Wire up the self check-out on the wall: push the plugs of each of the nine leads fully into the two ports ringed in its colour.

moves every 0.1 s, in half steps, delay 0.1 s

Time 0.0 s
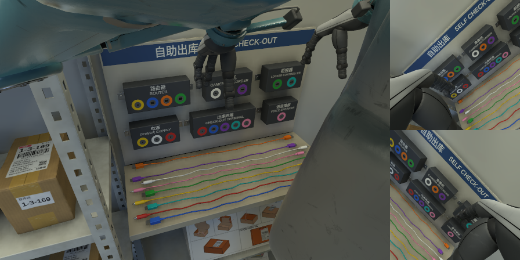C533 R579551403500600500461500592096t515488623i521606624m504606625e653534365 L510551367500600500539500408096t515512623i521394624m504394625e455511309

hold
Le508520497
Le518556488
Le531578483
Le541582480
L500500500e547580481
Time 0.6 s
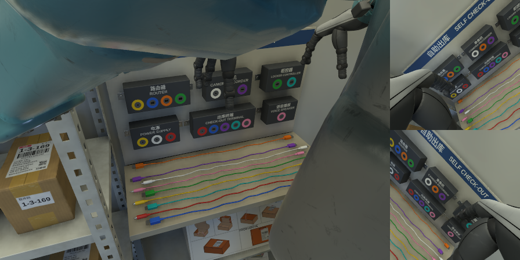C533 R579551403500600500461500592096t515488623i521606624m504606625e653534365 L510551367500600500539500408096t515512623i521394624m504394625e461525306

Le553578481
Le562574482
Le568568483
Le574562483
Le580556484
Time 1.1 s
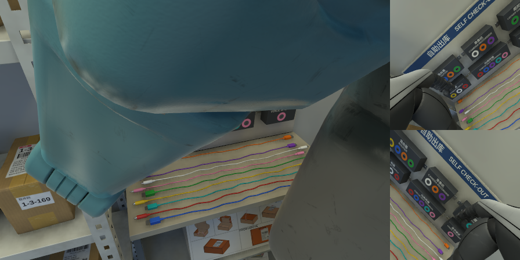C533 R579551403500600500461500592096t515488623i521606624m504606625e653534365 L510551367501600500539500408096t515512623i521394624m504394625e477544301

Le584550485
Le576538488
hold
hold
hold
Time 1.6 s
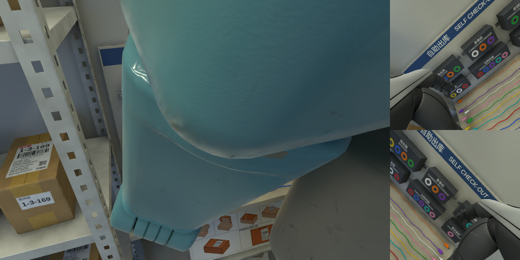C533 R579551403500600500461500592096t515488623i521606624m504606625e653534365 L510551367500600500539500408096t515512623i521394624m504394625e492552298

B501499500
B505490500
B511476500
B518463500
B522457500
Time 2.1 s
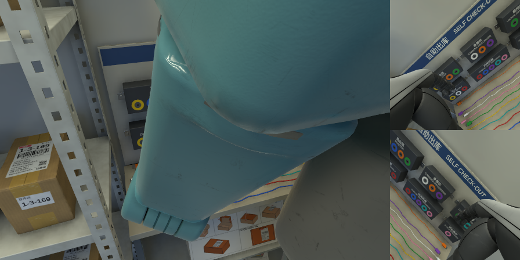C533 R585550409500600500461500592096t515488623i521606624m504606625e660534373 L516551374500600500539500408096t515512623i521394624m504394625e498552306

B521458500
B517466500
B510480500
hold
hold
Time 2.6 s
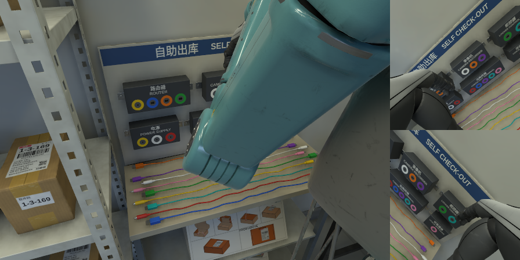C533 R597551424500600500461500592096t515488623i521606624m504606625e671534385 L528551388500600500539500408096t515512623i521394624m504394625e509551319

hold
hold
hold
hold
hold
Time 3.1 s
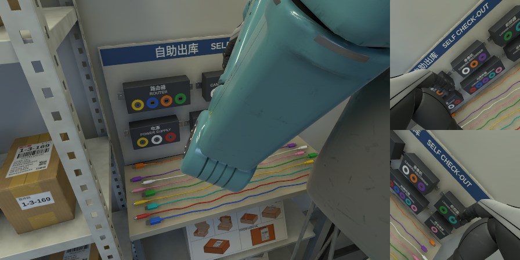C533 R596551423500600500461500592096t515488623i521606624m504606625e670534385 L528551387500600500539500408096t515512623i521394624m504394625e509551319

hold
hold
hold
R500502500 L500502500
R500508500e498512499 L500508500e504510500
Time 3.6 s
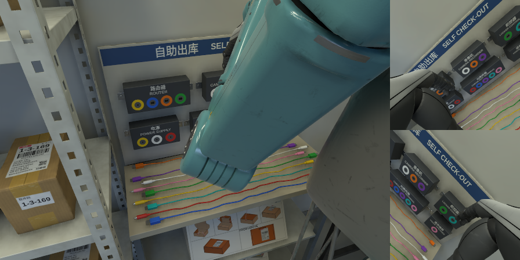C533 R596551423500600500461500592096t515488623i521606624m504606625e671534385 L527551387500600500539500408096t515512623i521394624m504394625e509552319

R500518500e496524498 L500518500e509522499
R500528500e494536498 L500528500e511532500
R500534500e494542498 L500536500e511540500
R500544500e496548498 L500544500e509546499
R500552500e498552495 L500552500e509550495
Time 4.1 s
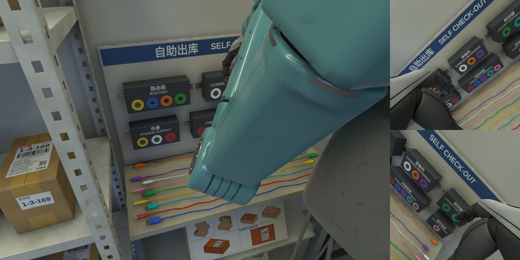C533 R596559423500600500461500592096t515488623i521606624m504606625e670543384 L527559387500600500539500408096t515512623i521394624m504394625e511560318

R500554500e498552495 L500552500e509550495
R500546500e498550499 L500546500e507548499
R500542500e497548503 L500542500e506546502
R500542500e497548503 L500542500e505546504
R500548500e497550501 L500548500e506548500
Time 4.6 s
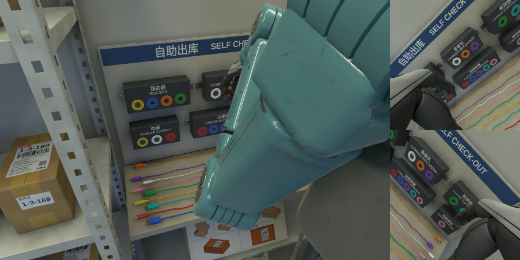C533 R596572423500600500461500592096t515488623i521606624m504606625e669557384 L527572387500600500539500408096t515512623i521394624m504394625e513573318

R500546500e497548503 L500546500e512550503
R500544500e497548503 L500544500e518552503
R500544500e497550503 L499544502e525552502
R500546500e496550500 L500546500e530554500
R500546500e497550501 L500546500e530552500
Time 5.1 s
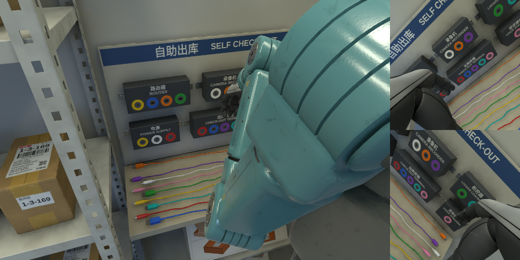C533 R596584423500600500461500592096t515488623i521606624m504606625e669570384 L527584387500600500539500408096t515512623i521394624m504394625e518588318

R500546500e497548501 L500546500e526550500
R500542500e497546503 L500542500e521548502
R500542500e496546505 L500542500e518546503
R500542500e496548505 L500542500e520546504
R500546500498500499500e497550503 L500546500e521548502
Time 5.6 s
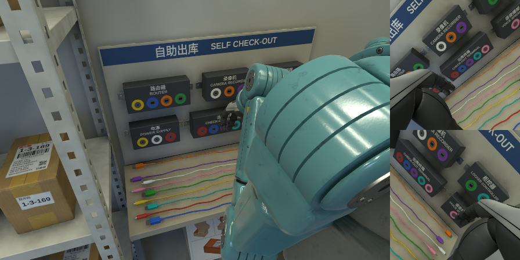C533 R596596423500600500461500592096t515488623i521606624m504606625e668583385 L527596387500600500539500408096t515512623i521394624m504394625e524601318

R500544500e496548505 L500544500e518546503
R500542500e497548503 L500542500e516546504
R499542502e497548503 L500542500e516546504
R500542500e497548503 L500542500e516546504
R500540500e497548503 L500542500e516544504
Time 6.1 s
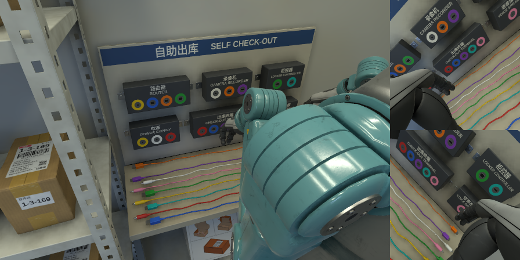C533 R596607423500600499461501592096t515488623i521606624m504606625e667596386 L527607387500600500539500408096t515512623i521394624m504394625e528613318

R500538500e494548504 L500538500e515544506
R500530500e492548508 L500530500e512542514
R500520500502500501500e492536508 L500520500e509532515
R500510500e495520502 L500510500e508516508
L501502498
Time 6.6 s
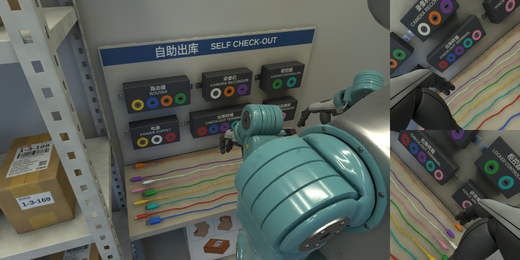C533 R596614423500600500461500592096t515488623i521606624m504606625e665606387 L527614387500600500539500408096t515512623i521394624m504394625e531622321

hold
hold
R500502500
hold
E500492
E500473
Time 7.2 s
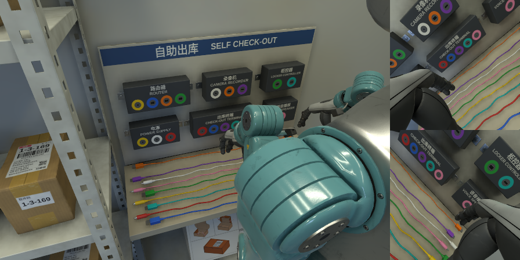C533 R596614423500600500461500592096t515488623i521606624m504606625e665606387 L527614387500600500539500408096t515512623i521394624m504394625e531622320

E501454
E501448
E501461
hold
hold
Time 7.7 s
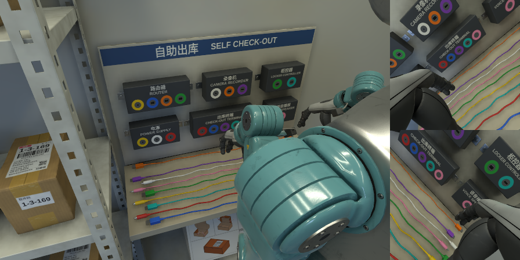C533 R596614423500600500461500592096t515488623i521606624m504606625e665606387 L527614387500600500539500408096t515512623i521394624m504394625e531622320

hold
hold
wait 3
Li499500500m500507500
Li497500500m500533494
Li495500500m501555473
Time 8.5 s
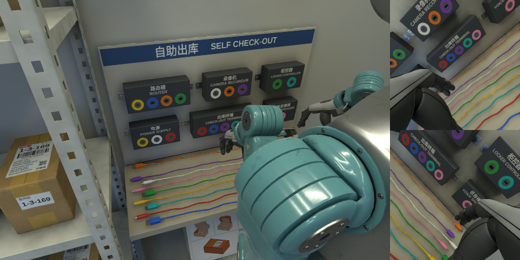C533 R596614423500600500461500592096t515488623i521606624m504606625e665606387 L527614387500600500539500408096t515512623i520394624m504406625e531622320

Li495500500m502551457
Lm501528461
hold
Lm501502492
Lm500501494
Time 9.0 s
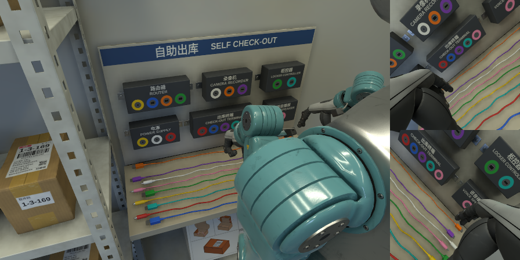C533 R596614423500600500461500592096t515488623i521606624m504606625e665606387 L527614387500600500539500408072t515512623i515395624m506456579e531622320

hold
Lm500500497
Ri499500500m500490500
Ri497500500m500466493
Ri495500500m501445471
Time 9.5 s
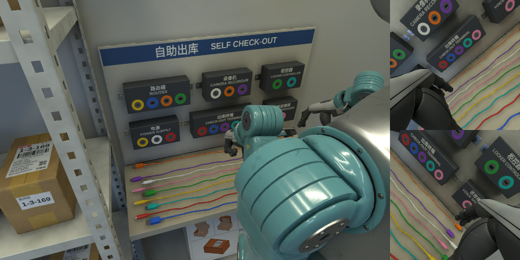C533 R596614423500600500461500592096t515488623i520606624m504593625e665606387 L527614387500600500539500408072t515512623i515395624m506456574e531622320

Ri495500500m502451457
Rm502473461
Rm501492479
Rm500498492
Rm500500495
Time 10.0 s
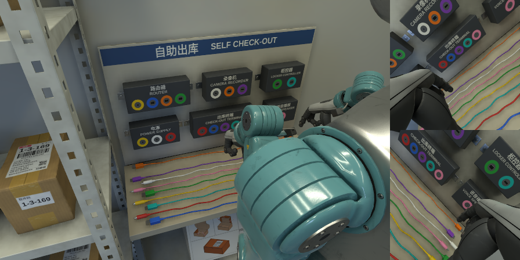C533 R596614423500600500461500592072t515488623i515605624m506544578e665606387 L527614387500600500539500408072t515512623i515395624m506456574e531622320

Rm500500496
hold
hold
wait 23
R511516511t500502501i500492502 L482502497499508513500t500498501i500508502e465502496
R520530524t500507502i500487502 L458502491499518523500t500493502i500513502e429504489
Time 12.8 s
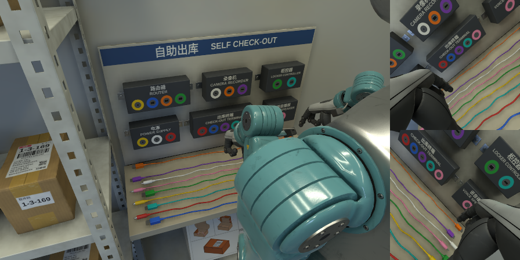C533 R596614423500600500461500592072t515488623i515605624m506544574e667606386 L527614387499600500538500408072t515512623i515395624m506456574e529622320

R524538532505496498500t500512501i500484501 L436504488495524526500t500488501i500516501e416502484
R523542533513490495500t500512501i500488500 L420506490494528524500t500488501i500512500e402496480
R517540531520486489500t500510500i500490500 L405508493491530522500t500490500i500510500e375484471
R510534528525482482500i500488500 L398512496491530522500i500512500e370472463
R504530528525482476500t500504498i500489500 L394518499491528522500t500496498i500512500
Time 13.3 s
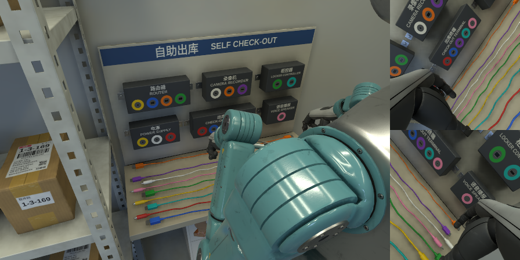C533 R602624431506599510454493589046t515503626i515584626m506544574e675604381 L506615384476597498515501401046t515497626i515416626m506456574e500619314

R503532529523482475500t500508499i500489500 L397524502491528522500t500492499i500511500
R502530531522484474500t500511500i500488500 L399528507492526525500t500489500i500512500
R499530532521486472500t500512500i500494500 L400532510495522528500t500488500i500506500
R494528534520488469500t500511500i500494500 L403536520498520530500t500489500i500506500
R492528536520490469500t500510500 L406542532502518531500t500490500
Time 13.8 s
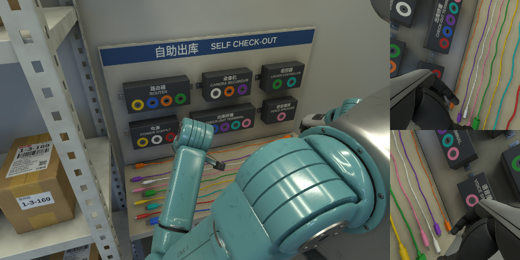C533 R603632440526591532439489579025t515516624i515569626m506544574e673604383 L478622386454589499492495400026t515484624i515431626m506457574e484612302

R490528535518494468500t500510500 L415548547504518532500t500490500
R492528536518498467500t500510498i501487496m500500499 L424552557506518533500t500490498i501513496m500500499
R490524535518500467500t500501500i500499500m501500500 L433554567510518533500t500499500i500501500m500499500
R489524532518502467500t500501500i500501500m500500501 L443556574515516532500t500499500i500499500m500500501
R486524533518504468500t501513497i501490497m500500499 L458552574517516531500t501487497i502509497m500500499
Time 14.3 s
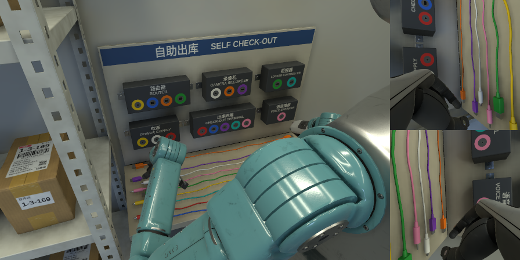C533 R602638450550573547434496575011t515527624i516562625m507544574e661608387 L456635401432572512478495403011t515473624i516439625m506456574e481610302

R488522534514506471500t500502500i499503500m499500500 L471546568517514527500t500498500i499497500m500501500
R489520537510504482500 L480534559510510517500i499495501
R490520535i499509502m500500501 L489522547m500500501
R493514521t500497501 L496510529t500503501
hold
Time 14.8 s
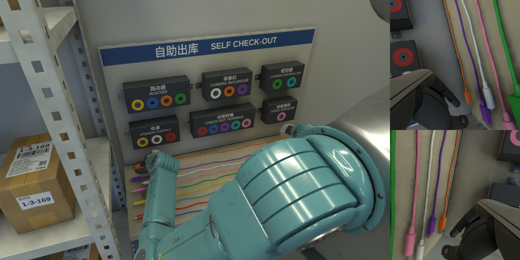C533 R599643460563558551437500577010t515529624i515565625m506544574e652609389 L449643416422559523470499404011t515471624i515435625m506457575e484611311

hold
L502500501
R500502504t500497500i500503500 L500502504t500502500i500497500
R496510520499498502500 L494510519t500503500
R491518537497496503500 L489518537503498499500
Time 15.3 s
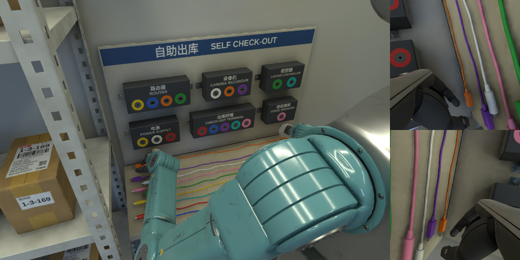C533 R599644461562559552436500577013t515527624i515567625m506544574e651609390 L449644417423559524470499405013t515473624i515433625m506456575e484611313

R489524547497494503500 L486524548
R487526551497494503500 L488526549
R488526543498494504500 L489528541
R491526531 L491528531
R496526516499498502500e491496507 L495524517
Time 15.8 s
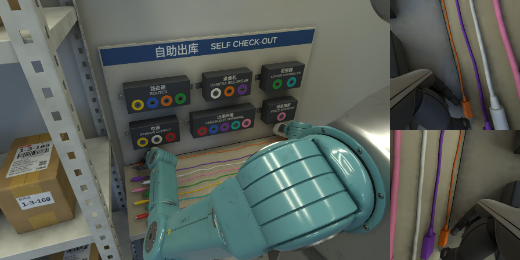C533 R596650472559561553433500574016t515525624i516568625m506544574e646607393 L445651428423559523471500404016t515475624i515432625m506456575e488609326

R498520506 L500520506
R499512502 L499512502
Li499497501
R502510501 L497510501498498499500i499496501
Rt502501500 Lt502499500
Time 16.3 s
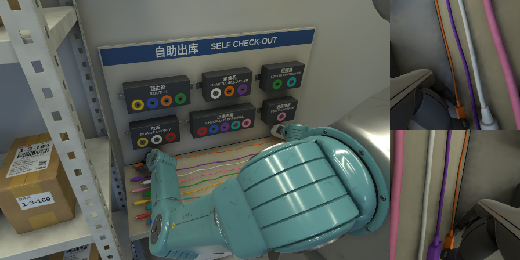C533 R595653474558561553433499574016t514525624i515567625m506544574e645607394 L445653430423558524471501404015t514475624i515435625m506457574e489609327

Ri500502501 L497508501i500495501
Rt502504500i500500501 Lt502496500i500500501
R502508501t501506500i500497500 Lt502494500i501503500
Ri500496500 Li500504500
R504506502498500499500t502505500i501495500 Lt502494500i501506500
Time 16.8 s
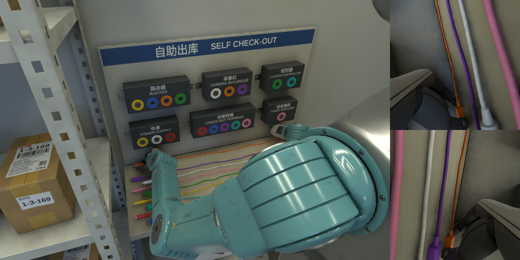C533 R595653474558562554432499574011t514528624i515566625m506544574e645607394 L445653430422558524471501404011t514472624i515435625m506457574e489610327

Rt502505500 Lt502495500
Ri501494500 Lt501495500i501507500
R503508499t501505500i501494500 L496508500t501494500i501508500
Rt501505500i501493500 Lt501495499i501507498m500499500
Rt501502500i501495499 Lt502489496i502512495m500499498
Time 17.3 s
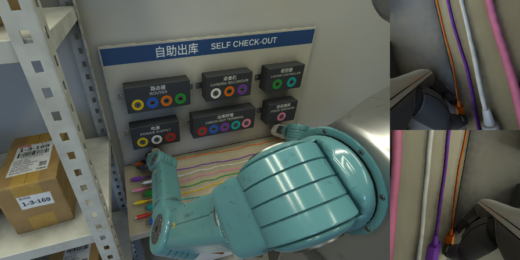C533 R595653474558562554432499573005t514533625i515563627m506544574e645607394 L445653430422558524471502404005t514468625i515439627m506457573e489609327

Rt502507498i502490497m500500499 Lt502483494i503518492m500500497
Rt502513495i503484494m500500497 L496508498i503518493m500500497
Rt502517494i503481493 Lt502484494i503518493m500500497
Rm500500497 Lm500500497
Rt502517494i503481493m500500497 Lm500500497
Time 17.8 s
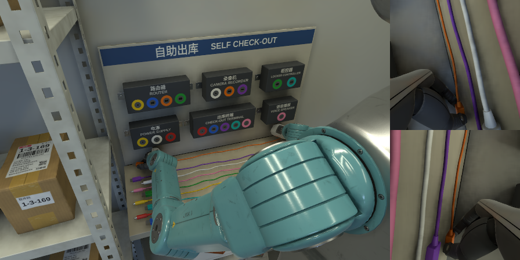C533 R595653474558561554432499573003t514535624i515561626m506544571e645607394 L445653430422558524471502404003t514466624i516441625m506457569e490609327

Rm500500497 Li503517494m500500497e516508503
Rm500500497 Le533514505
Lm500500497e538516507
Rm500500497 Le539514510
Le540514513
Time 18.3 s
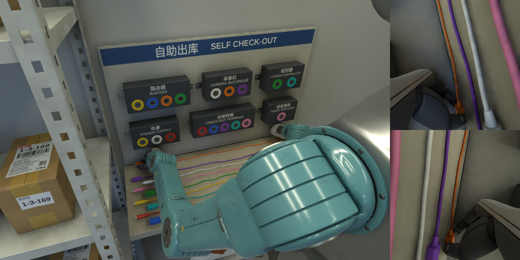C533 R595653474558561554432499573003t514535624i515561626m506544567e645607394 L445653430423558524471501404003t514466624i516441625m506457565e497612329

Lt503484495m500499499e539510514
Rm500500497 Le530506511
hold
Lm500499499
hold
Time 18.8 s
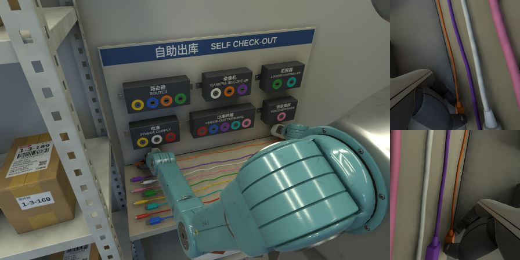C533 R595653474558561554432499573003t514535624i515561626m507544564e645607394 L445653430422558524471501404004t514467624i516441625m507455563e502613331

hold
R502494486t503518494i504480493m500501499 L505494487t503482494i503518493
R501482472i504479492 L515482474t503481494i503519493e494516463
R502472453t503516494i503482493 L523472455498500499500t503484495i503516494e484522439
R506470435498502499500t502511496i500489496 L530470439497500497500t503489497i502510497e487522427
R507466421494502498500t502511497i500490497 L535466428490502492500t503487496i502512496
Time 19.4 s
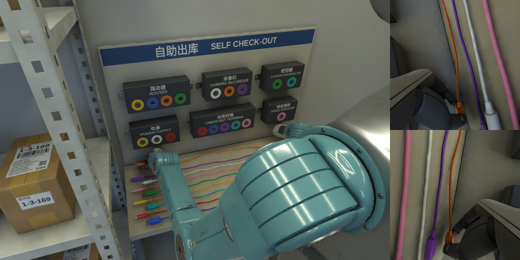C533 R596648465558562553432500574004t514533624i516559625m507545563e650608391 L450648422423560523472500404004t515467624i516441625m507455563e501618320

R503456415493502497500t503514496i501489496 L536456424484502487500t502485495i502514495
R497448419493492497500t503516495i502487495 L534446423482502486500t502483494i502516494
R492442427492480499500t504517494i503484494 L531436431482504486500t503481493i503518493
R483438437492472499500t504519494i503483494 L528434444484510487500t503480493i503519493
R474436443494470500500t503521492i503481493 L525436461486518487500
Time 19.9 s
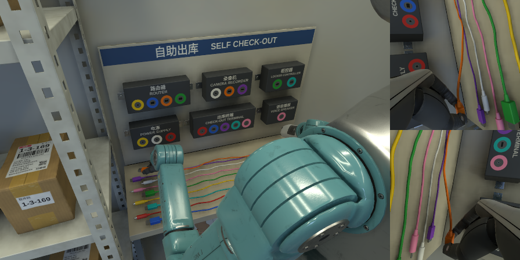C533 R594634445552565556424506565003t515534624i516559625m507545563e658608388 L459634403432571517467490406004t515467624i516441625m507455563e496618308

R462436451494468498500e502484520 L522440473488528488500
R454438459496468498500 L522442483489534489500
R449440466496468498500t504520493 L522446490490536492500e459476509
R447442467497468501500t504517494i503483494 L522446494493536495500e464476513
R443446470499466502500t503511497i502489497 L523446497497538497500e467476510
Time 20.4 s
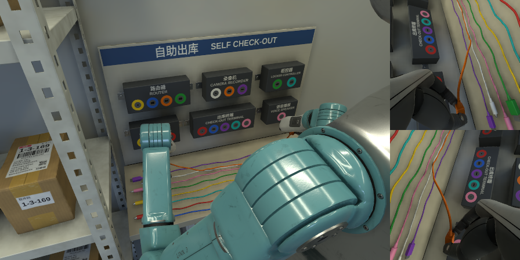C533 R581618434534567566408508540003t515534624i516560626m507545563e655604394 L466620399444578528440486421004t514467624i516441626m507455563e485613308

R445452475499468502500t502509497i501491497 L522450499500534496500
R465470485499480502500 L513468499501522498500t503483494i503517493
R489488495 Lt503484495i503515494
Lt502490497i502509497
R500500500500500500500 Lt502491498i501508498
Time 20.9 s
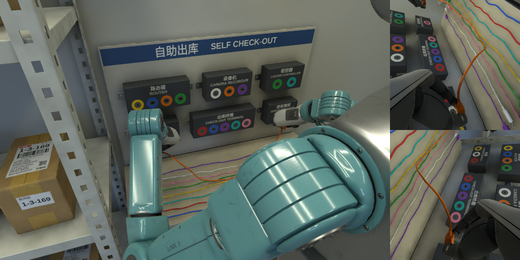C533 R574611431523567570403507525004t515533624i516560625m507545563e652603397 L469613399450578537428487432004t515467624i516441625m507455563e481609309

hold
Li501509497
hold
hold
L497502501
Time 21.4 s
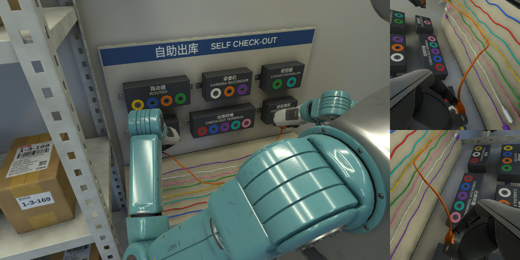C533 R573611431523567571403507525004t515533624i516560625m507545563e652603397 L469613399450578537428487432005t515467625i516441625m507455563e481609309

hold
L500500500
hold
R487490495500492500500 L506488500501508498500
R464472487501478503500 L514470502504520500500
R445456481502468505500 L521456502509530499500
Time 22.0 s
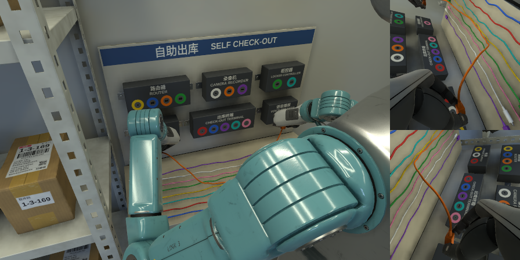C533 R572610430520567571402507521004t515533624i516560625m507545563e650602398 L470611400452579540425487435005t515467625i516441625m507455563e480608310

R439452479502464505500 L524452504512534498500
R438454483504464506500 L523452507514534497500
R439456485503464508500 L521452511517534496500
R439458490502462510500 L520456515518532494500e496494520
R437460495502462510500 L518458519519532495500e501496524
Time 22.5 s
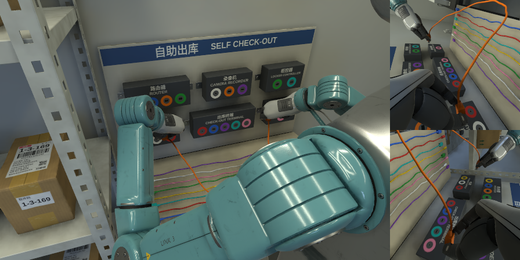C533 R554598425492565575401501489004t515533624i516560625m507545563e644597404 L477599402469573561409495459005t515467625i516441625m507455563e476605313

R438462504502462510500t502512497 L514462523522532494500
R439466511502462512500t502514496i502488496 L509466525524532490500
R446472521502466512500t502516495i502486495 L504472532522528490500
R454478531501474509500t503517494i503484494 L500476541516520492500
R465484537501484507500t503519494i503483494 L497484544510510496500
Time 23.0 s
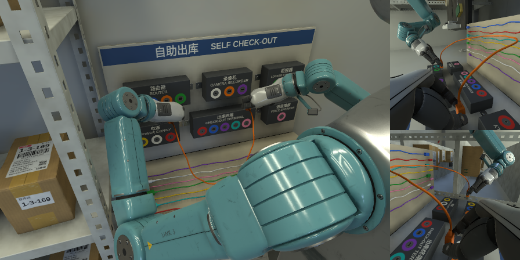C533 R538589428463562569410493458004t515534624i516560625m507545563e640590409 L480589410493560580401508486005t515467625i516441625m507455563e477603321

R476492536501492503500t503513496i502489497 L494492541
R487496527t502511497i501490497 L494496530
Rt502510497i501491497 L496498514
L498498504500500500500
L500500500
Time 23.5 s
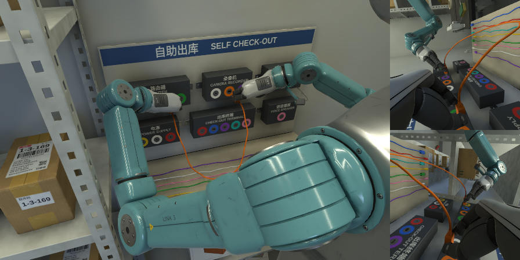C533 R533587434458561567412492453004t515534624i515560626m507545563e638588410 L479587418496558581401509489005t515467625i516441625m507455563e477600326

hold
hold
hold
hold
hold
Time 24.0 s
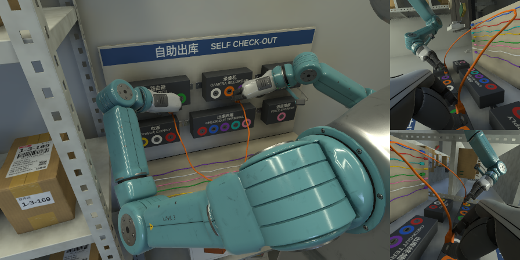C533 R533587434458561567412492453004t515534624i515560626m507545563e638588410 L479587418496558581401509489005t515467625i516441625m507455563e477600326

hold
hold
hold
hold
hold
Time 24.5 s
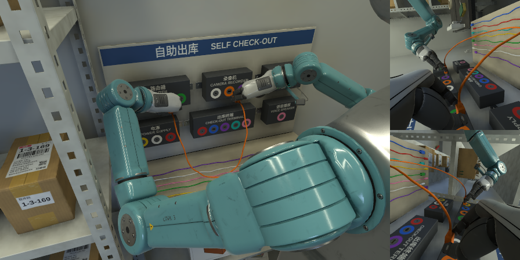C533 R533587434458561567412492453004t515534624i515560626m507545563e638588410 L479587418496558581401509489005t515467625i516441625m507455563e477600326

hold
hold
hold
R498500504 L499498502
R492496518496496498500 L494494515498504504500
